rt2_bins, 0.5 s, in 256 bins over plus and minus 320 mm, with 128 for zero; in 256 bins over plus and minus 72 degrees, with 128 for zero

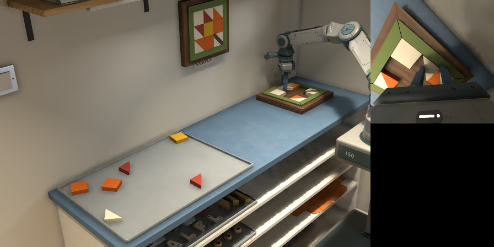R -195 -620 49, 0 1 -100, -70 -71 -1, 38. Base. Camera 1602 623 918, -60 -66 -44, -72 69 -5

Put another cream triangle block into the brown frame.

0 128 128 128 127 127 128 133 128 128 128
